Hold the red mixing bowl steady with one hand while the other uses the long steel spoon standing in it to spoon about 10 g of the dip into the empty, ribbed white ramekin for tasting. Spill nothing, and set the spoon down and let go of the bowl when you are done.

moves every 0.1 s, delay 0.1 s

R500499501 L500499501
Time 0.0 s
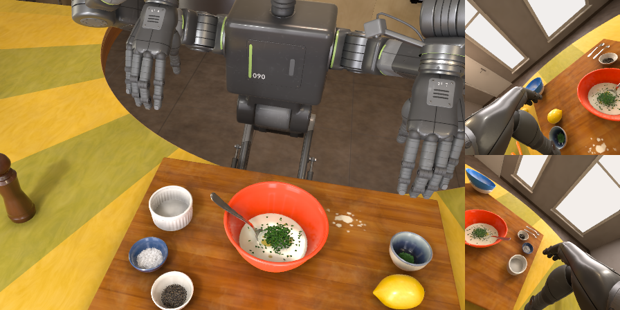C543 R466601412500600500475500403096t515488623i521606624m504606625r487607622l472604602e419590480 L564606366500600500525500597096t515512623i521394624m504394625r487393622l472396602e621603428

hold
Ri501500500r500489501l500498501
Ri502500500m501500500r500458494l502476507
Rm502500500r502437467l506446496
Rm502500500r503451448l507440468
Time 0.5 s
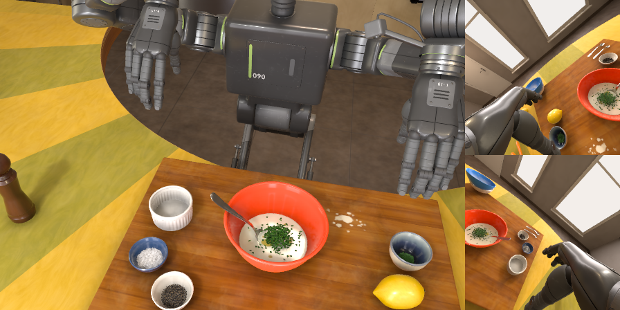C543 R466601411500600500475500403096t515488623i523605624m505606625r488560612l474575609e419590480 L564606366500600500525500597096t515512623i521394624m504394625r487393622l472396602e621603428

Ri501500500r502479458l505463455
Rl501490466
hold
Ri500498501r500501495l500501494 Lm500501500r500501500
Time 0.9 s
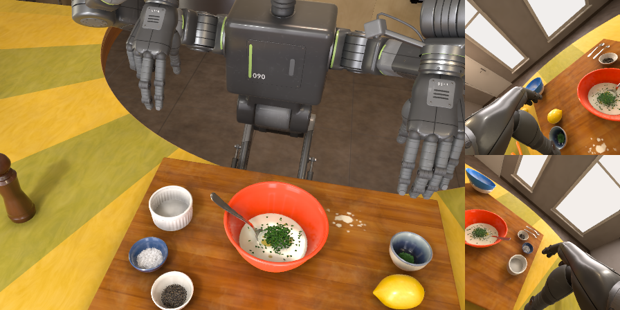C543 R466601412500600500475500403096t515488623i524605624m506606625r490539570l478538563e419590480 L564606366500600500525500597096t515512623i521394624m504394625r487393622l472396602e621603428

R500500501499502498500t500506501i500491501m500494500 L499499502499501500500t500494501i500506501m500506500r500506500l500504502
R501501500498505496500t500511501i500486501m500488500 L498501504499502501500t500489501i500511501m500512500r500512500l500509504
R503503499496508493500t500512501i500488500m500488500 L495504506498505501500t500488501i500512501m500512500r500512500
R504505498494512490500t500513500i500490500m500488500 L493506507498507502500t500487500i500512500m500512500r500512500
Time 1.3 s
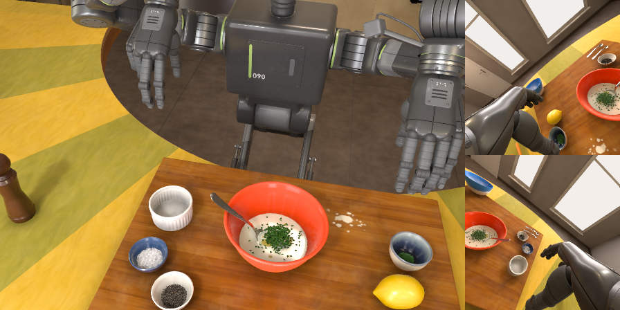C543 R467602411505600497470499405080t515498624i524591626m506595625r490540566l478539560e418591480 L563606367499600499527501596082t515502624i521405626m504405625r488405622l472404606e622604428

R505507497493514488500t500512500i500489500m500488500 L491509508497509503500t500488500i500511500m500512500r500512500l501505503
R506507497492515487500t500513500i500489500m500488500 L490510509497510503500t500488500i500510500m500512500r500512500l501510503
R506507497492515487500t500512500i500489500m500488500 L490510510496511503500t500488500i500511500m500512500r500512500l500515502
R506507497493516487500t500511500i500489500m500488500 L490510510496511503500t500489500i500511500m500510500r500510500l500515501
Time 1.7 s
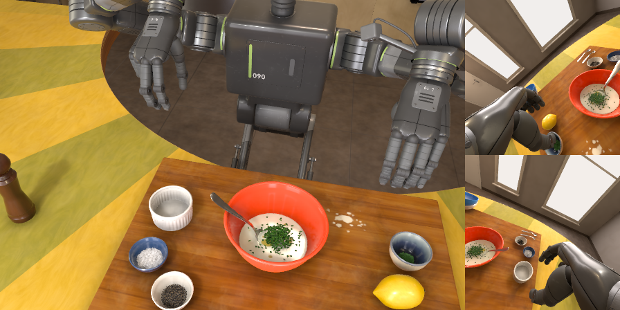C543 R469604409519597485451496413050t515514624i524578626m506580625r490540566l478539560e415594481 L559610369495600495540506592052t515487624i521419626m504420625r488420622l473415609e626608429

R506507497493516487500t500510500i500494500m500493500 L490510510496511503500t500491499i500505499m500502499r500505500l500507500
R506507496493515487500t500502500i500496500m500495500 L490510510496511503500t500502500i500502500m500502500
R506508497492515487500t500503500m500497500 L490510509496511504500t500499500i500501500m500502500r500501500l500502500
R506508497493515486500t500503499i500496499m500497499 L490510509497511504500t501488498i500508499m500504500
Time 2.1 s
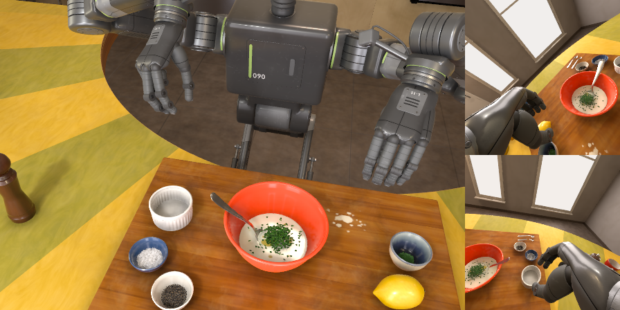C543 R472608406531590471434498425035t515521624i524571626m506572625r490540566l478539560e414597481 L555615372490599491552513584042t515482624i521425625m504425625r488425622l473423609e630613430

R507507497493515487500t501514497i499492498m500493498r500500497l501501498 L490510510497511503500t500498500i500501500m500502500
R507507497493515487500t500503500i500499500m500498500r500500499l501500500 L490510510496511503500t500491498i500505499m500503499
R507509497493515487500t500497501i500503501m500502501r500500501 L490510510496511503500t499506501i500497500m500499500
R507509497492516487500l500500501 L490510509496511503500
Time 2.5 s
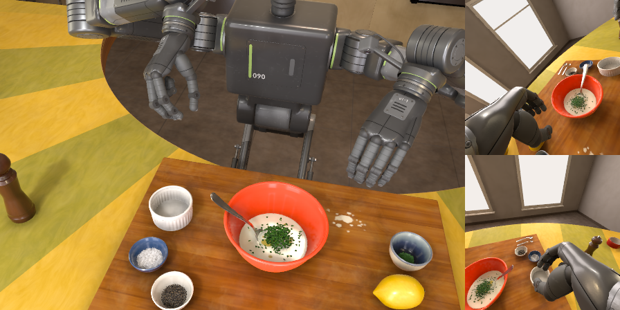C543 R475610404539581455420505440026t515527624i523568625m506569625r490540565l479539559e414599480 L551619376484598488563519575030t515474623i521430625m504428625r488426622l472424609e633618431

R507509497492516487500 L490510509497511503500
R507509497493515487500 L490510509497511504500
R507509497493515487500 L490510509496511504500
R507509497493515487500 L490510509496511503500
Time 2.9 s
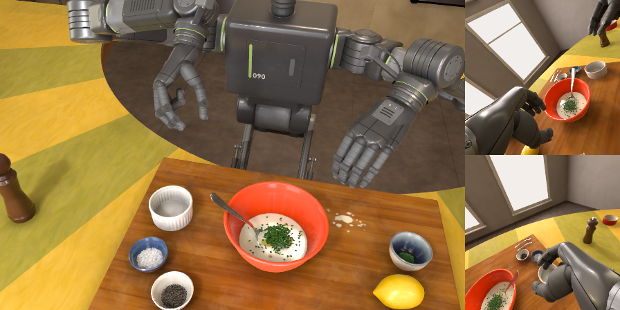C543 R478614402541568439411514456032t515523624i523570626m506571625r490540566l479539560e415601477 L547623379478597486573526564038t515480624i521427625m504426625r488426622l472424609e635623432

R508511497493515487500 L490510509496511503500e504507503
R508511497493515487500 L489510510496511503500
R508511497492515487500 L490510510496510503500
R507511497492516487500 L490511509497510503500
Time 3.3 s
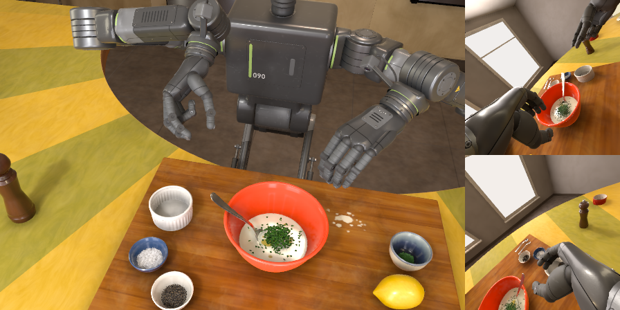C543 R481618400538555425407526473032t515523624i523570626m506571625r490540566l479539560e418604472 L543628382472595485580532551038t515480624i521427625m504426625r488426622l472424609e637626433

R508512497493516487500 L491510508497510503500
R508513497493515487500e512507485 L491508508497510503500
R509513496493515487500e514502486 L493506507497507502500
R509514496492515487500e515496488 L495504505498505502500
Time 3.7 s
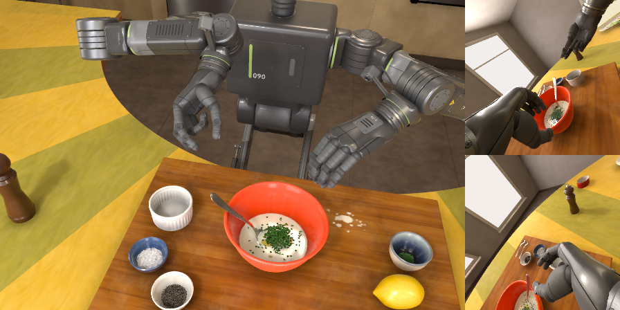C543 R484623397529541414409540488032t515523624i523570626m506571625r490540566l479539560e423606466 L540631384467593485584536540038t515480624i521427625m504426625r488426622l472424609e637630434

R509513496492516487500e518492488 L497501503499503501500
R508515497493516486500e517490490
R508516497493515486500e519488491
R508515496493515487500e520492489
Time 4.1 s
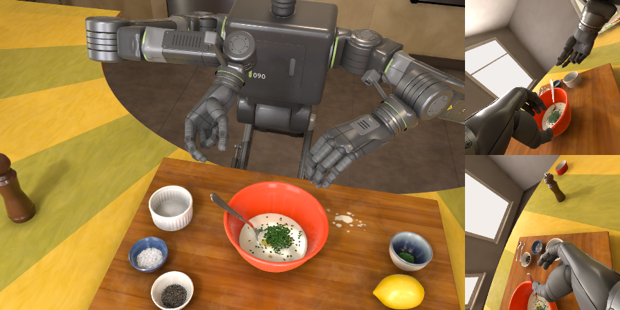C543 R487628395516528405417555502032t515523624i523570626m506571625r490540566l479539560e430602462 L539632385466593485585538537038t515480624i521427625m504426625r488426622l472424609e637630434

R509516496493515487500e524492488
R509515496493516487500e523496487
R509515496493515487500e524496488
R508514496493515487500e524496489 L499498502
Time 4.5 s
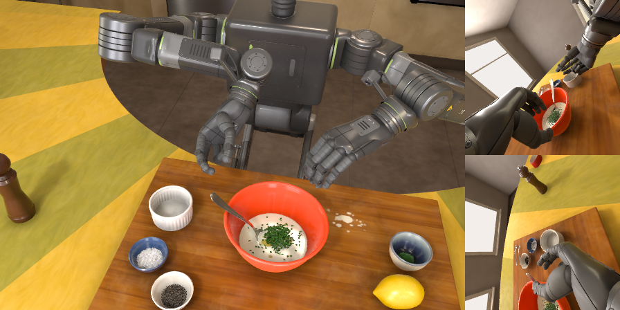C543 R490634393500517401429569512032t515523624i523570626m506571625r490540566l479539560e439600457 L539632385466593485585538537038t515480624i521427625m504426625r488426622l472424609e637630434

R506512497494512489500e519496492
R504508498496508492500e515496495
R502504500498504496500e507497498
R500501501499502498500e505498499
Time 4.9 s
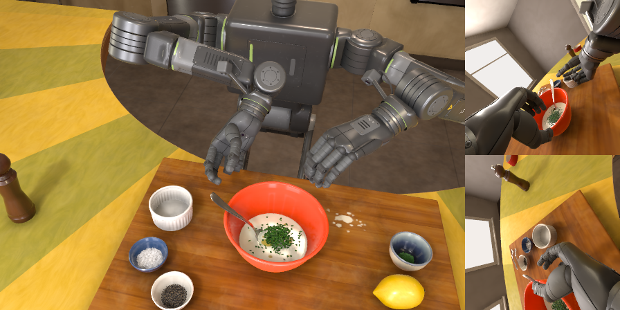C543 R492638391489511401439577515032t515523624i523570626m506571625r490540566l479539560e444599454 L539632385466593485585538537038t515480624i521427625m504426625r488426622l472424609e637630434

hold
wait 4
R499498502 L499498502
hold
hold
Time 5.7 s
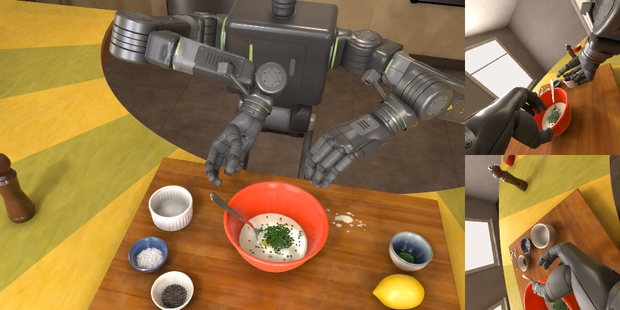C543 R492638391489511401439578516032t515523624i523570626m506571625r490540566l479539560e445598455 L539632385466593485585538537038t515480624i521427625m504426625r488426622l472424609e637630434

hold
R499499497t500504500i500497500m500497500 L497503501t500496500i500502500m500503500r500503500l500503500
R498499492t500505499i500497499m500498499 L496508500t500495500i500503500m500504500r500505500l500505500
R498500486t501518495i499491497m500492497r500500498l500500498 L494516499t500495500m500504500r500505500l500505500
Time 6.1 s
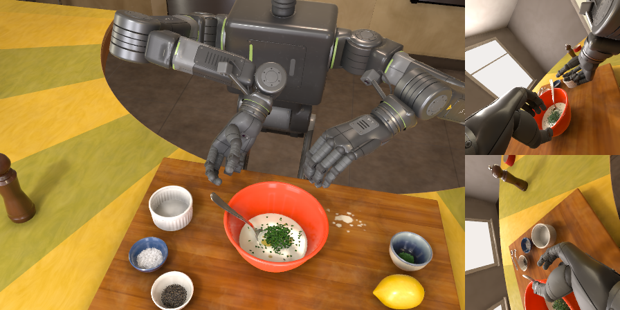C543 R492638390489511401439578516027t515526624i523567625m506569625r490540566l479539560e445598454 L538633385466593485585538537033t515477624i521429625m504429625r488429622l472427609e637631434

R499500483t500502500i500499500m500499500r500500499l501500500 L493520499t500496500i500503500m500504500r500505500l500504500
R499501480t501510497i500495499m500495499r500500498l500500499 L491522498i500503500m500504500r500503500
R498501480t499492502i501503501m500501501r500500501l500500501 L491522498
R497501482m500501501 L492520498500499500500t500496499i500500501m500501500
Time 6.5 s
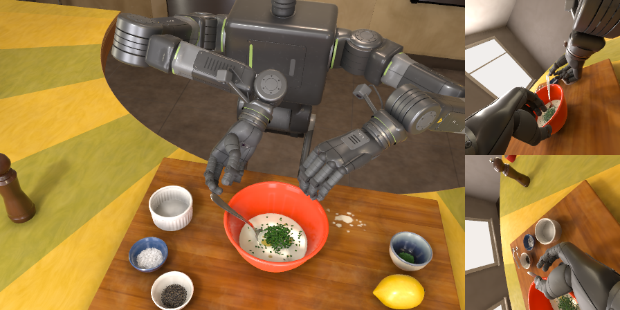C543 R492638382489511401439578516013t516535622i523563624m506564624r490540565l479539559e446600453 L536642384466593485585538537025t515473624i521432625m504433625r488433622l472431609e636634433

R497501485 L493517499t501487497i500504499m500502499
R498500489t500497501 L494512499t500499500i500499500m500500501e500502500
R499499494 L496507500t500504501i500501500
R499499498 L498502500m500499501
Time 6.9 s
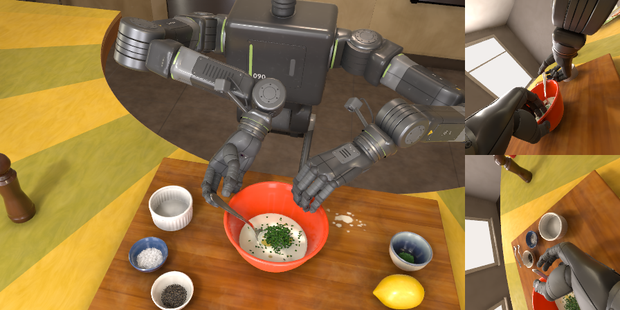C543 R491639377489511401439578516024t515527624i524566625m506566625r490540566l479539560e447601452 L534647383466593485585537538021t515469624i521433625m504434626r488433622l472431609e636636433

hold
R499499501
Rt500503500i500499500m500498500 Lt500498500i500502500m500504499r500503500l500503500
Rt500505500i500497500m500495500 Lt500495500i500504500m500506499r500505500l500505500
Rt500505500i500496500 Li500504500r500505500l500505500
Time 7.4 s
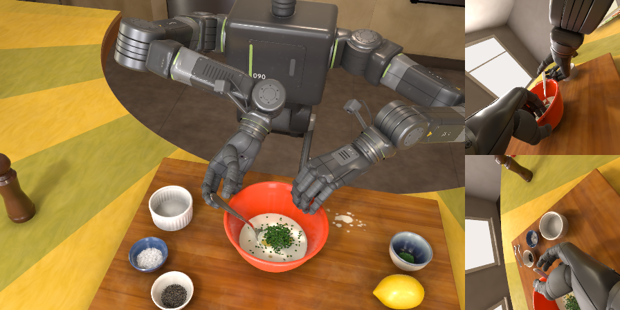C543 R491639377489511401439578516020t515530624i524565625m506564625r490540566l478539560e447601452 L534648383466593485585537538019t515470624i521436625m504437625r488436622l472434609e636636433

Rt500504500i500496500m500495500 Lt500496500i500504500m500505500r500505500l500505500
Rt500504500i500496500m500495500 Lt500496500i500504500m500504500r500505500l500505500
Rt500504500i500496500m500495500 Lt500496500i500504500m500504500r500505500l500505500
Rt500504500i500496500m500495500 Lt500496500i500504500m500505500r500505500l500505500
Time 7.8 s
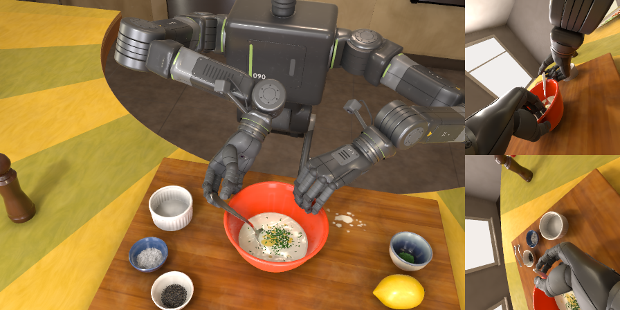C543 R491639377489511401439578516009t515535624i524560625m506558625r490540566l478539560e447601452 L534648383466593485585537538008t515465624i521441625m504443625r488442622l472440609e636636433

Rt500504500i500496500m500495500 Lt500496500i500505500m500504500r500505500l501505500
Rt500504500i500496500m500495500 Lt500496500i500505500m500505500r500505500l501505500
Rt500505500i500496500m500499500 Lt500496500i500500499m500504500
Rt500500499i500496500 Lt500494498i500504498m500501499r500504500l500504500
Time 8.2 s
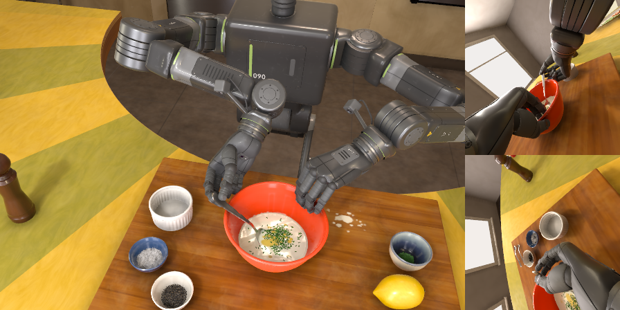C543 R491639377489511401439578516002t515538625i524555625m506554626r490540566l479539560e447601452 L533648383466593485585538538001t515461625i521443626m504448626r488448622l473446609e636636433

Rt500499499i500495500 Lt502479491i499512495m500504497
Rt501516495i498495498m499490496r500500499l500500499 Lt503473487i499517494m500506496
Rt503531487i497489495m499484492r500500497l501500497 Lt503470485i499518493m501507496r501505497l501503499
Rt506541478i496484491m499480488 Lt504468482i499519491m501508495
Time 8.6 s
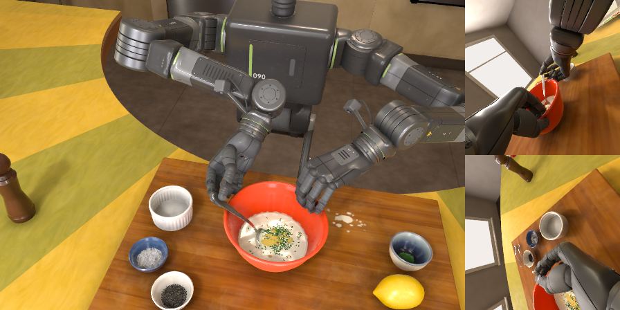C543 R491639377489511401439578516000t514541624i523552625m505554626r490540565l479539558e447601452 L533648383466593485585537538000t516459624i521445625m504448624r487450622l473448610e636636433

Rt506538478i496483491m499479487r500500497l501501497 Lt504465479i498521490m501509495r501506497
Rr500500497 Lr501505498
Rt507536479i498482490l500500498 Lt503466480
Rt506536479r500500497l500500498
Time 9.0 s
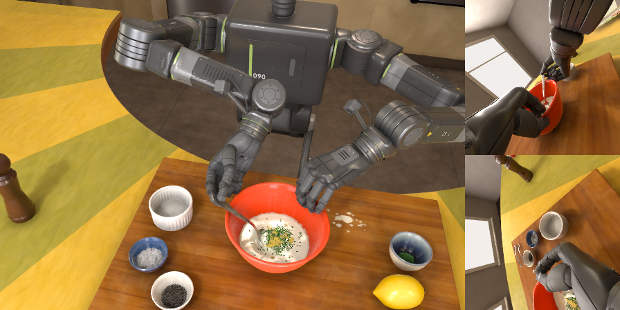C543 R491639377489511401439578516000t515542624i523553625m507554626r490540561l479540555e447601452 L534648383466593485585537538000t517458623i521445625m505448624r488451621l473449609e636636433

hold
Ri497482491r500501497l500501498
hold
hold
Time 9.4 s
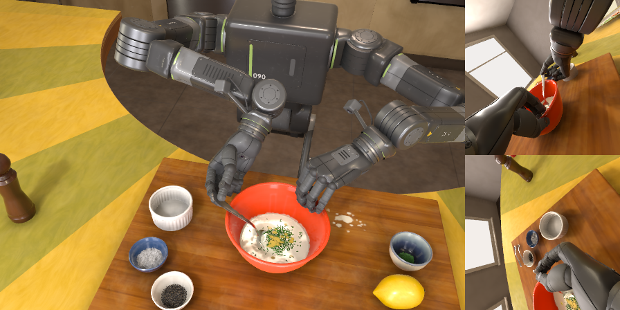C543 R491639377489511401439578516000t515542624i521553625m507554626r490541558l478541553e447601452 L534648383466593485585537538000t517458623i521445625m505449624r488451621l473449609e636636433

Rm497478486r500501498l500501498
hold
hold
Rr499502499
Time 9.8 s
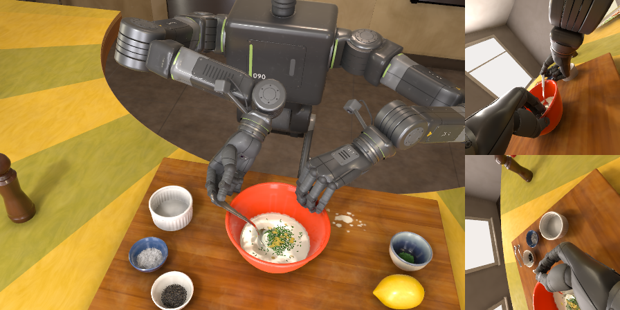C543 R491639377489511401439578516000t515542624i521553625m507554626r490542556l478542551e447601452 L534648383466593485585537538000t517458623i521445625m505449624r488451621l473449609e636636433

hold
hold
Lt502466480m500508496
hold
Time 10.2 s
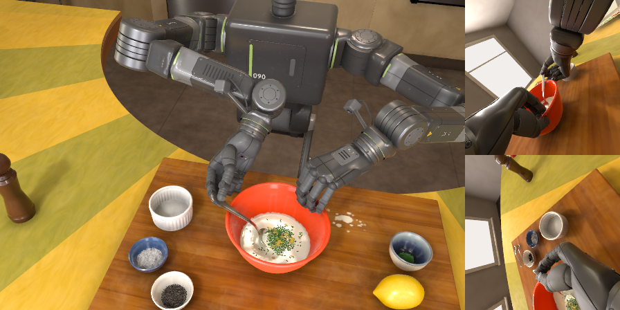C543 R491639377489511401439578516000t515542624i521553625m507554626r490543556l478542551e447601452 L534648383466593485585537538000t517458623i521445625m505449624r488451621l473449609e636636433

hold
hold
hold
Rt505535480
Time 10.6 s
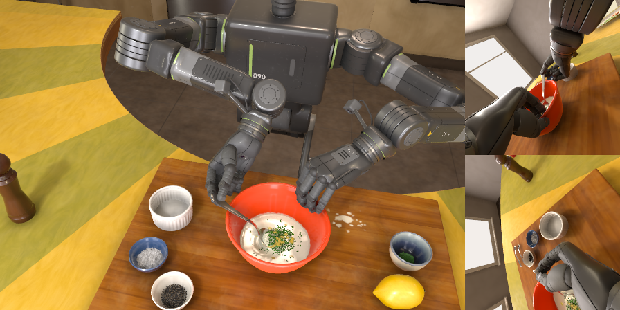C543 R491639377489511401439578516000t515542624i521553625m507554626r490543556l478542551e447601452 L534648383466593485585537538000t517458623i521445625m505449624r488451621l473449609e636636433

hold
hold
hold
Lt501466480m500507496l499502499
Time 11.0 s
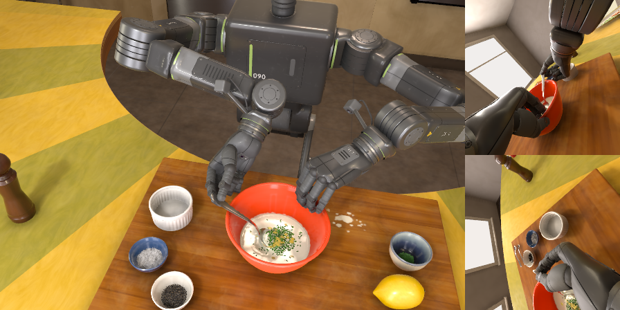C543 R491639377489511401439578516000t515542624i521553625m507554626r490543556l478542551e447601452 L534648383466593485585537538000t517458623i521445625m505449624r488451621l473449609e636636433

Rm497477485
hold
hold
hold
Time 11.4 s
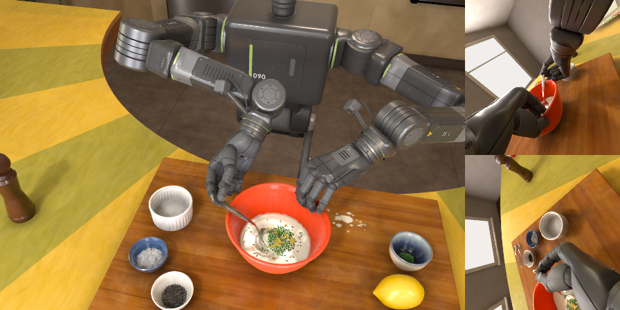C543 R491639377489511401439578516000t515542624i521553625m507554626r490543556l478542551e447601452 L534648383466593485585537538000t517458623i521445625m504449624r488452621l473450609e636636433

hold
hold
hold
Lt500466481m501507497l500501500
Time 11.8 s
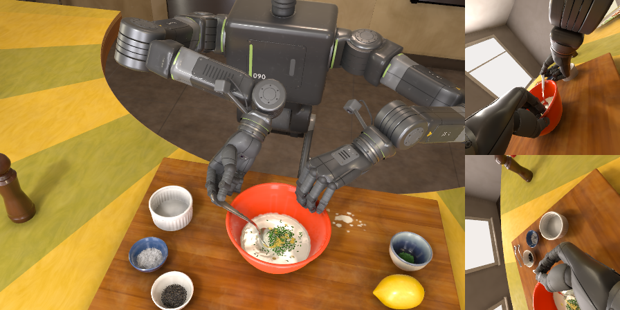C543 R491639377489511401439578516000t515542624i521553625m507554626r490543556l478542551e447601452 L534648383466593485585537538000t517458623i521445625m504449624r488452621l473450609e636636433

hold
Rt504535480i499482491 Lt500467481
Lt498474487i499517493m500504498r500503498
Lt497477488i499515493
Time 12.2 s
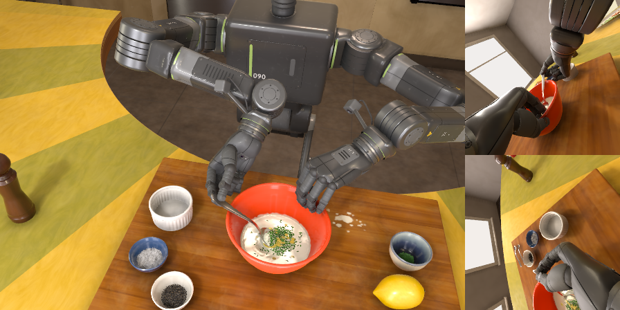C543 R491639377489511401439578516000t514542624i520553625m507553626r490543556l478542551e447601452 L534648383466593485585537538000t516458624i520445625m505449624r488452621l473450609e636636433

Lt498475488i500517493
Lt499473486i500518492
Lt498474487i499516493r501502499l500500499
Lt498472486i499517492
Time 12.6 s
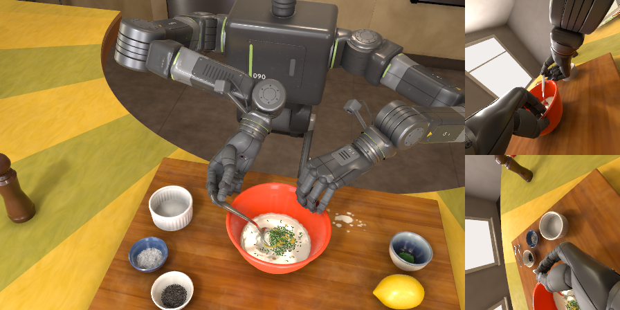C543 R491639377489511401439578516000t514542624i520553625m507553626r490543556l478542551e447601452 L534648383466593485585537538000t515459623i518445625m504449624r488452621l472450609e636636433

Lt500469483i501520490m500506497r501503499l501501500
Lt497476488i499515493m500504498r500501499l501500500
Rt503535481i499481491m498477484 Lt497472486i498517492r500502499l500501500
Lt497474487i499516493
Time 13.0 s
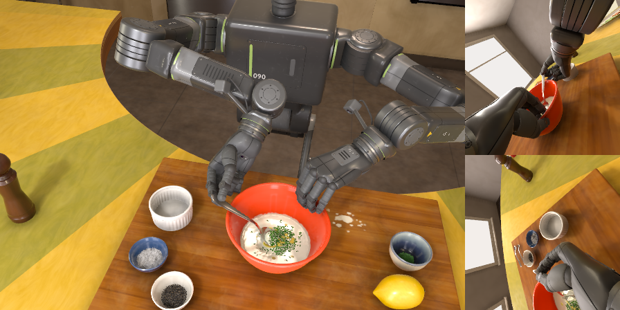C543 R491639377489511401439578516000t514542624i521553625m506553626r490543556l478542551e447601452 L534648383466593485585537538000t516459624i521445625m504449624r488451621l473449609e636636433

Ri498483492 Lt497476488i499515493r500502499l500501500
Rt503536480i497489495m499478485 Lt497474487i499516493
Ri496492496 Ll501502499
Lt497476488i499515493
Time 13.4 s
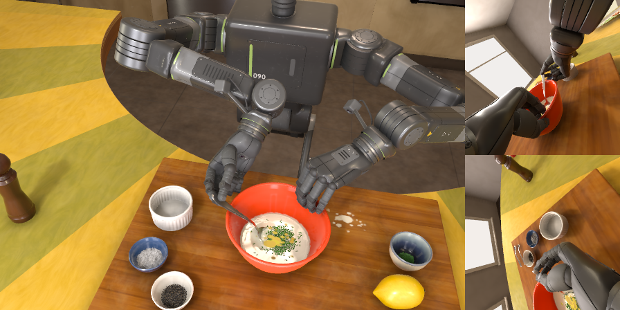C543 R491639377489511401439578516000t514541624i525552625m505553626r490543556l478542551e447601452 L534648383466593485585537538000t516459624i522445625m504449624r487451621l473449609e636636433

Rt504536480i496490495 Lt497474487
Ri496487494 Lt496476489i498515494l500501500
Lt498473486i500517492r501503499
Lt499469484i500520491m501506497
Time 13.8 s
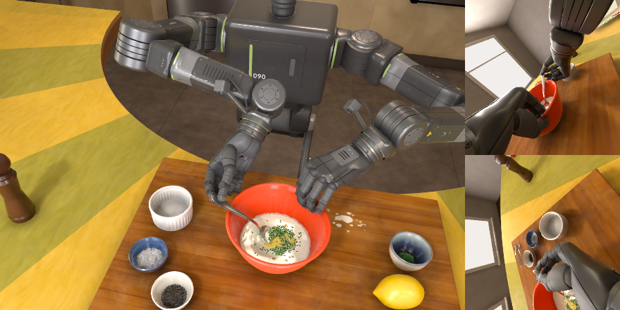C543 R491639377489511401439578516000t514542624i524553625m505553626r490543556l478542551e447601452 L533648383466593485585537538000t515459623i518445625m504448624r487451621l473449609e636636433

Lt497477489i502516493m501504498r501502499
Lt498473486i501518492m501505497r500503499
Lt496474487i498515493m500504498r500502499l499501500
Lt496470484i496516493m500504498
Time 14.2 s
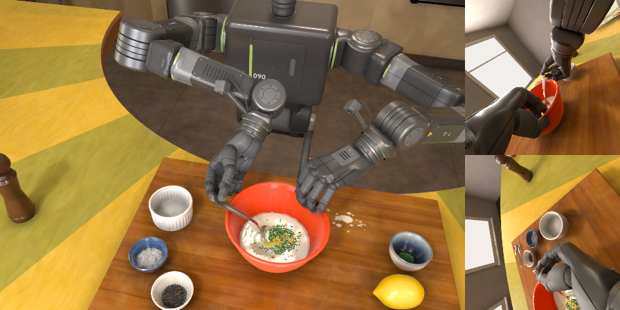C543 R491639377489511401439578516000t514542624i524553625m505553626r490543556l478542551e447601452 L534648383466593485585537538000t518459624i524445625m505449624r488451621l474449609e636636433

Lt496467482i496518492m500505498r501504498
Lt495474487i497515493m500503498r501503499
Lt495473486i497516493m500504498l500501499
Lt494476489i498514494m500503499
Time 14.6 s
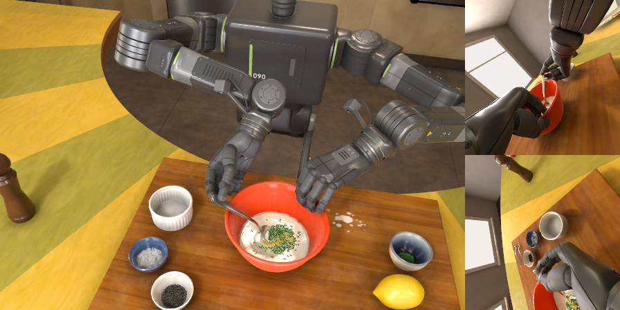C543 R491639377489511401439578516000t514542624i524553625m505553626r490543556l478542551e447601452 L534648383466593485585537538000t516459623i520445625m504448624r488451622l473449609e636636433

Lt496473486i500517492m500505498r500504498l501502499
Lt498470484i500519491m500506497l501503499
Lt495476488i498515493m500503498r500503499l501502499
Rt505535480i496486493 Lt496473486i498516493m501504498
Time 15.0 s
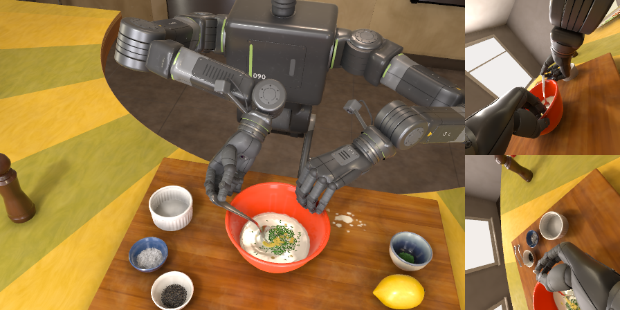C543 R491639377489511401439578516000t514542624i524553625m505553626r490543556l478542551e447601452 L534648383466593485585537538000t516459624i520445625m504449624r487451621l473449609e636636433

Lt497469483i500519491m501505497
Lt499466481i500521490m501507497
Ri498483492 Lt496473487i500517492m500504498r501502499
Lt495477489i500515493
